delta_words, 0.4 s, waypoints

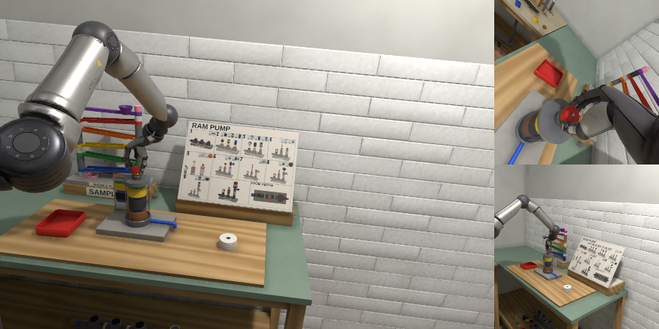R -314 384 943, 0 100 0, -95 0 31, 26, tips 13 19 104, 20 58 105, 5 59 105, -8 37 47. Base. Camera 611, 3 34 94, 100 -9 0

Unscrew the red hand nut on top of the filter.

R right 1 away 1 ccw 55 close 15t500518495i499492498m500492497r500500500 B500500500
